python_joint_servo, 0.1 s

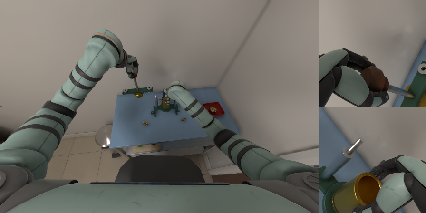R joints 35 13 -33 93 40 -95 59, 509 -39 151, 0 0 -100, 97 25 0, 55, tips 12 4 105, 21 72 106, 5 72 105. L joints 54 35 -27 118 84 -132 88, 487 125 366, 10 6 -99, -97 23 -9, 27, tips 13 -18 104, 20 -59 105, 6 -58 105. Torso joints 345. Base. Camera 87 1 684, 57 0 -82, 1 -100 0
right.servo_j([0.617, 0.218, -0.581, 1.631, 0.697, -1.656, 1.035])
right.gripper.move(0.055)
right.move_thumb(0.012, 0.004, 0.105)
right.move_index(0.021, 0.072, 0.106)
right.move_middle(0.005, 0.072, 0.105)
left.servo_j([0.937, 0.609, -0.471, 2.067, 1.462, -2.304, 1.541])
left.gripper.move(0.027)
left.move_thumb(0.013, -0.018, 0.104)
left.move_index(0.020, -0.059, 0.105)
left.move_middle(0.006, -0.058, 0.105)
torso.move(0.345)
base.move(0.000, 0.000, 0.000)

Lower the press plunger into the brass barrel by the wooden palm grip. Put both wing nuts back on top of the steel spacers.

right.servo_j([0.616, 0.218, -0.582, 1.633, 0.697, -1.657, 1.036])
right.gripper.move(0.062)
right.move_thumb(0.013, 0.000, 0.105)
right.move_index(0.021, 0.078, 0.106)
right.move_middle(0.005, 0.077, 0.105)
left.servo_j([0.943, 0.612, -0.471, 2.069, 1.473, -2.311, 1.549])
left.gripper.move(0.013)
left.move_thumb(0.013, -0.029, 0.102)
left.move_index(0.019, -0.052, 0.104)
left.move_middle(0.006, -0.055, 0.104)
